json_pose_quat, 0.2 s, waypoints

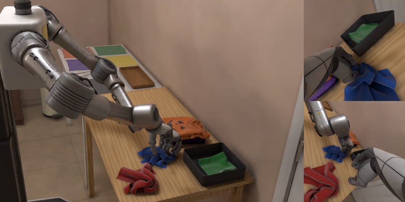R 532 -364 963, 0 0 -100, 77 64 0, 35, tips 14 25 134, 25 76 135, 7 77 135, -11 77 131. L 651 -177 796, 1 0 -100, -100 7 -1, 7, tips 18 -43 132, 25 -65 134, 6 -67 135, -11 -63 131. Base. Camera 203 -1481 1747, 23 87 -44, 97 -24 4
{"right": {"position": [0.532, -0.364, 0.963], "rotation": [0.001, 0.423, 0.906, 0.001], "gripper": 0.035, "thumb": [0.014, 0.025, 0.134], "index": [0.025, 0.076, 0.135], "middle": [0.007, 0.077, 0.135], "ring": [-0.011, 0.077, 0.131]}, "left": {"position": [0.651, -0.177, 0.796], "rotation": [0.002, -0.681, 0.732, -0.002], "gripper": 0.007, "thumb": [0.018, -0.043, 0.132], "index": [0.025, -0.065, 0.134], "middle": [0.006, -0.067, 0.135], "ring": [-0.011, -0.063, 0.131]}, "base": [0.000, 0.000, 0.000]}

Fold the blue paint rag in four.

{"right": {"rotation": [0.001, 0.426, 0.905, 0.003], "gripper": 0.036, "index": [0.025, 0.077, 0.135]}, "left": {"position": [0.649, -0.177, 0.795], "rotation": [0.003, -0.681, 0.732, -0.002], "gripper": 0.011, "thumb": [0.017, -0.041, 0.133], "index": [0.024, -0.064, 0.135], "middle": [0.006, -0.065, 0.135]}}
